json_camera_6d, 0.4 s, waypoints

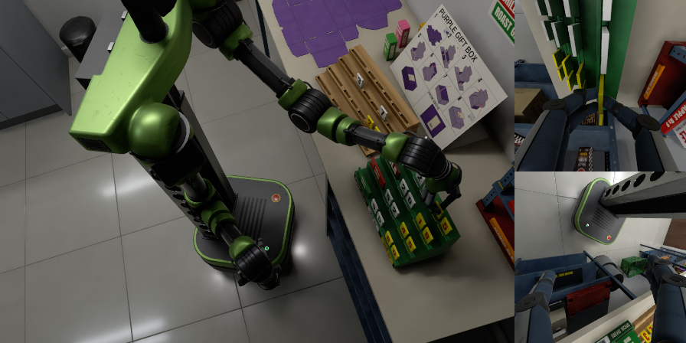R 31 290 1300, 5 -5 100, -44 -90 -3, 126, tips 0 -75 146, 12 74 147, -12 74 147. L 506 97 1136, 22 69 69, 97 -25 -5, 1, tips 0 10 144, 12 -9 146, -12 -7 146. Base. Camera 2210, -15 -44 -89
{"right": {"position": [0.031, 0.290, 1.300], "rotation": [-0.897, 0.436, 0.070, -0.439, -0.898, -0.027], "gripper": 0.126, "thumb": [0.000, -0.075, 0.146], "index": [0.012, 0.074, 0.147], "middle": [-0.012, 0.074, 0.147]}, "left": {"position": [0.506, 0.097, 1.136], "rotation": [-0.136, -0.681, 0.719, 0.967, -0.250, -0.054], "gripper": 0.001, "thumb": [0.000, 0.010, 0.144], "index": [0.012, -0.009, 0.146], "middle": [-0.012, -0.007, 0.146]}, "base": [0.000, 0.000, 0.000]}

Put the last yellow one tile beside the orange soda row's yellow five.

{"right": {"position": [0.031, 0.290, 1.300], "rotation": [-0.897, 0.436, 0.070, -0.439, -0.898, -0.025], "gripper": 0.126, "thumb": [0.000, -0.075, 0.146], "index": [0.012, 0.074, 0.147], "middle": [-0.012, 0.074, 0.147]}, "left": {"position": [0.507, 0.104, 1.140], "rotation": [-0.144, -0.714, 0.686, 0.966, -0.252, -0.060], "gripper": 0.000, "thumb": [0.000, -0.002, 0.139], "index": [0.012, 0.001, 0.142], "middle": [-0.012, 0.003, 0.142]}, "base": [0.000, 0.000, 0.000]}
